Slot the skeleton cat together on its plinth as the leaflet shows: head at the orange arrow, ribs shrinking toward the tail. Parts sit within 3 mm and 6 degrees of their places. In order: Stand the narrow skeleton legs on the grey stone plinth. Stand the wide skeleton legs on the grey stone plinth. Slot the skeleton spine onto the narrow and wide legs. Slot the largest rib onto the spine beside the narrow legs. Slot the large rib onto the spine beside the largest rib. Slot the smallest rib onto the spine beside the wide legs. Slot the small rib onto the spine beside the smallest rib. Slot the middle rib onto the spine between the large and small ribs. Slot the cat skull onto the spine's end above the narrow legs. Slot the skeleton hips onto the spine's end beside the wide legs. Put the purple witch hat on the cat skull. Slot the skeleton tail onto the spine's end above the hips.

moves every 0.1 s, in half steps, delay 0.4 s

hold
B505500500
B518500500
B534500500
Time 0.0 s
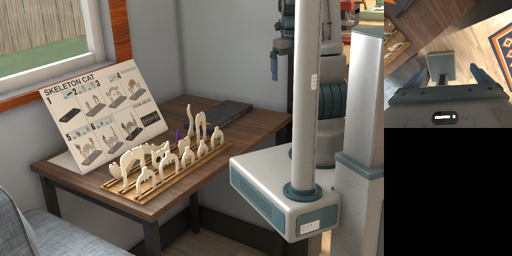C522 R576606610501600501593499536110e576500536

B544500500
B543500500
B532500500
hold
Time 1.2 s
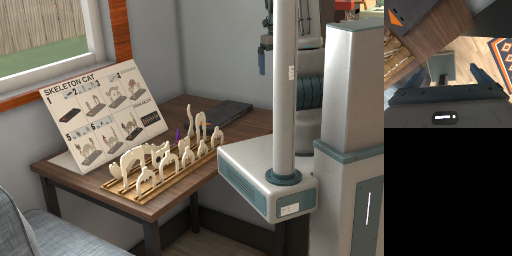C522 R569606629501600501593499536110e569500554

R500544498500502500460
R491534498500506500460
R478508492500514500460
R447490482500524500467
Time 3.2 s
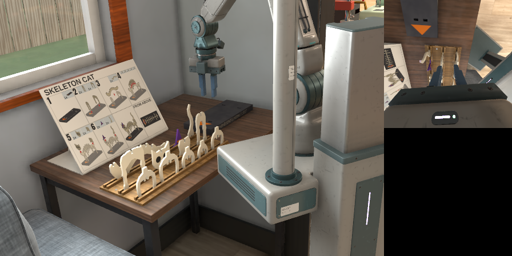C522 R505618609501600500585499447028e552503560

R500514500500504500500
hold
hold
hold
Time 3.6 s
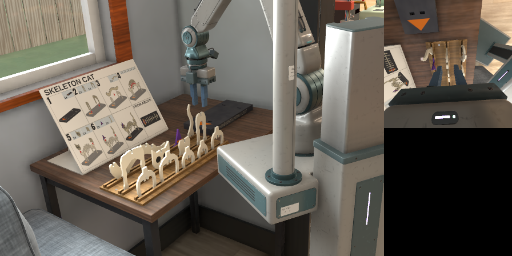C522 R499625607500600500579500438028e546506564

R500500500
hold
hold
R500518502
R498536502
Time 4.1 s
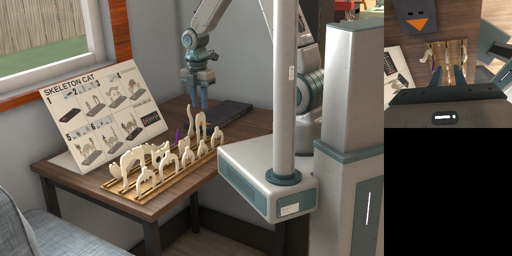C522 R499626607500600500578500437028e545506565

R498544502
R498538502
R500530502
R500522500
R500514500
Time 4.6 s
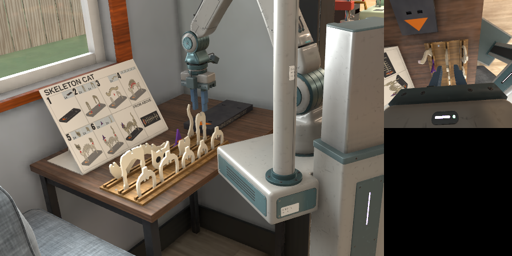C522 R499630607500600500578500438028e543507567

R500508500
R500504500
hold
hold
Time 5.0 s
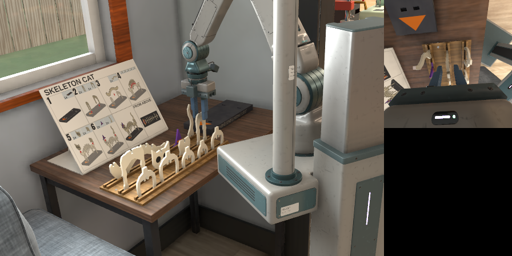C522 R499636608501600500578499438028e539510571

R500500500500500500472
hold
hold
hold
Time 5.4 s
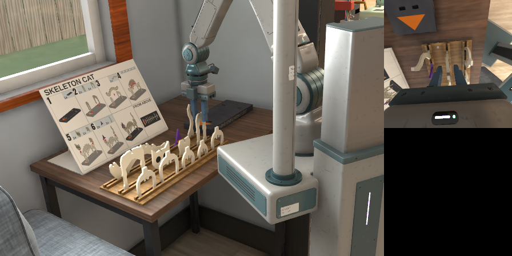C522 R499638608500600500578500438028e538510572

R502496500500498500500
R502478502500494500500
R501456504500490500500
R501448514500478500500
R501452526500468502500
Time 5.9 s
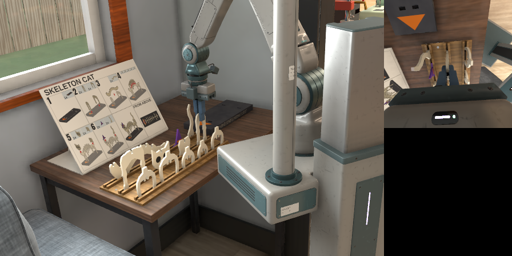C522 R499638608500600500578500438006e538510572

R505466536498462500500
R505474538498462500500
R504482540500462500500
R504488540500462500500
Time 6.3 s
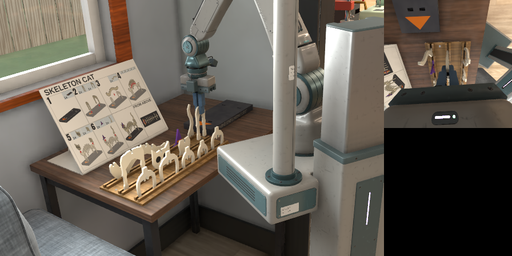C522 R499631609500600500583500445006e543508569

R504492542500460502500
R504492542500462502500
R506492542500462500500
R504492542500462500500
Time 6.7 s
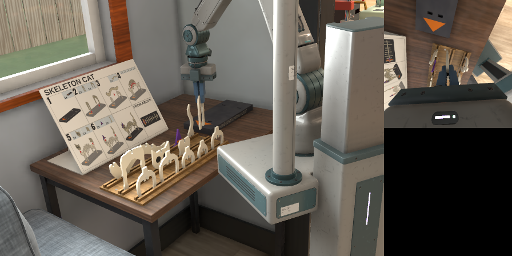C522 R500625617500600500595500470006e546508571

R504492542500462502500
R506492542500462502500
R506494542500462500500
R504494542500462500500
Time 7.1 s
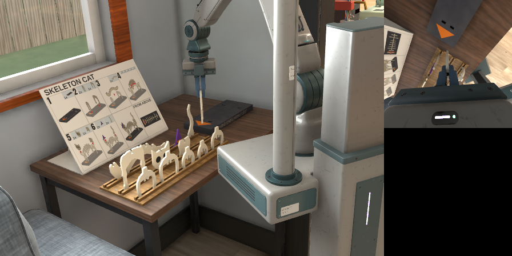C522 R501623625500600499600500498006e547509575

R504494542500462500500
R504494542502460502500
R506496542500460500500
R506500542500462500500
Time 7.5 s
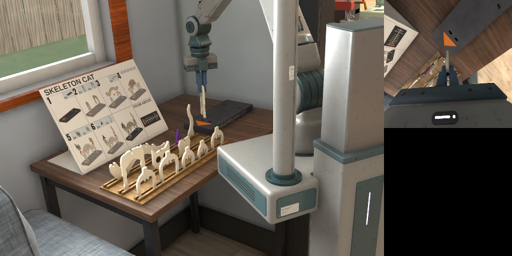C522 R503621634500600499597500526006e549511581

R504508542500462502500
R505516538500462502500
R504530530500466500500
R502540522502472500500
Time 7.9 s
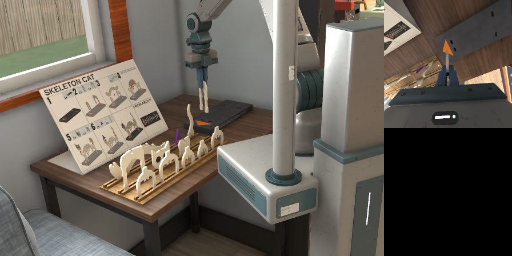C522 R504620643501600499585500552006e550514586

R500540512502482500500
R500532502
R500520500e505510513
R500514498e506506509
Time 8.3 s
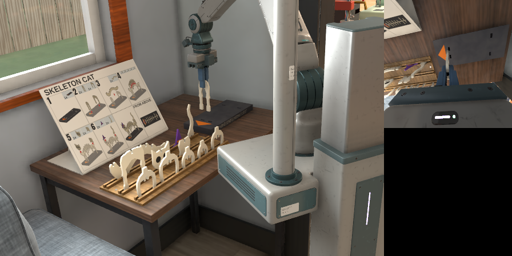C522 R505623651501600499568500573006e551519593

Re503504506
hold
hold
hold
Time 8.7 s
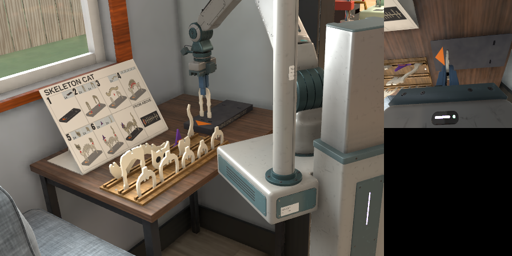C522 R505630652501600500562499579006e551522597

hold
R502500500
R504502499
R504506499
R502508500
R502510500
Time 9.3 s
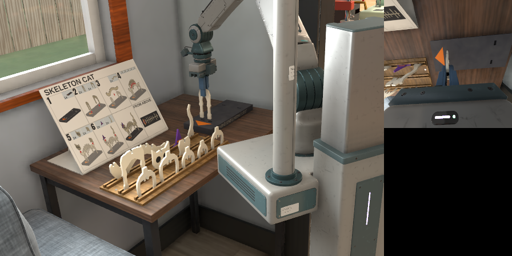C522 R505631652501600500562499578006e551522598

R502512500
R500512500
R500512500
R500512500
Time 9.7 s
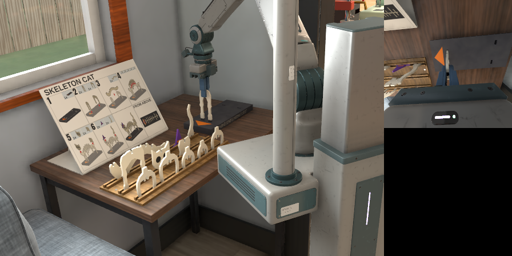C522 R505632652501600500562499578006e551523598

R500512500
R500512500
R500512500
R500510500
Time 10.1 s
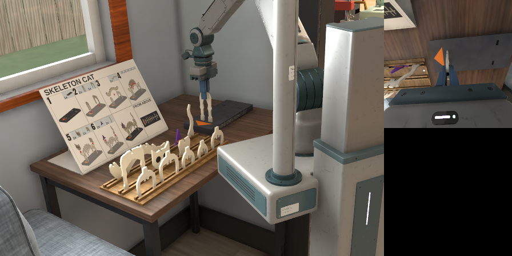C522 R506635652501600500562499578006e551524599

R500506502
hold
hold
R500500500
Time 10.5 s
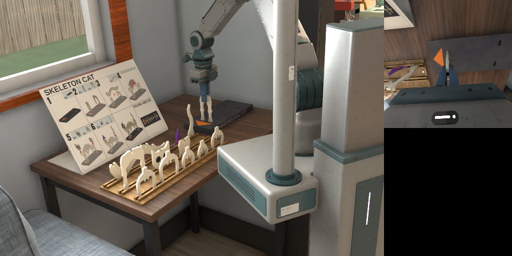C522 R506638652501600500562500578006e550525600

hold
hold
hold
R500500500500500500512
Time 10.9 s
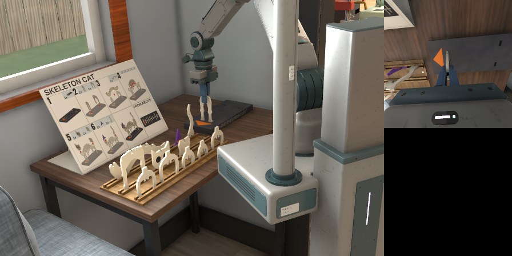C522 R506638652501600500562500578006e550525601

hold
hold
hold
R500496500
R500476500500498500500
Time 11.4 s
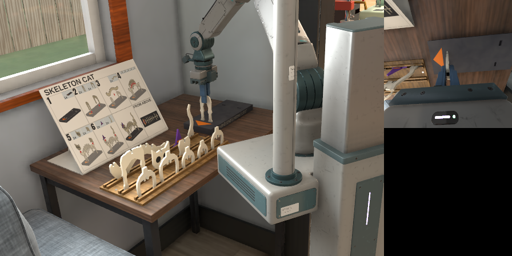C522 R506638652501600500562500578008e550525600

R497454494500492500500
R487436474500484500500
R474434450498476500510
R461448426498468500500
